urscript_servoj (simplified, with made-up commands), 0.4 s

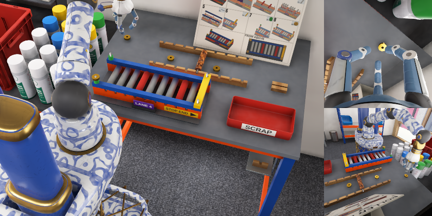R joints -23 62 -24 52 22 71 -4, 665 134 78, -1 0 -100, 99 12 -1, 40, tips 0 -28 147, 24 14 147, -24 14 146. Torso joints 538. Base. Camera -529 -518 1077, 61 25 -75, 36 -93 -1
servoj([-0.3937, 1.0776, -0.4171, 0.9055, 0.3858, 1.2368, -0.0740])
rq_move(184)
set_thumb([0.000, -0.028, 0.147])
set_index([0.024, 0.014, 0.147])
set_middle([-0.024, 0.014, 0.146])
set_torso([0.538])
set_base([0.000, 0.000, 0.0000])

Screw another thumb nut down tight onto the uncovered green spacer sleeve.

servoj([-0.3425, 1.1970, -0.3637, 0.7443, 0.3554, 1.2535, -0.2587])
set_index([0.024, 0.013, 0.147])
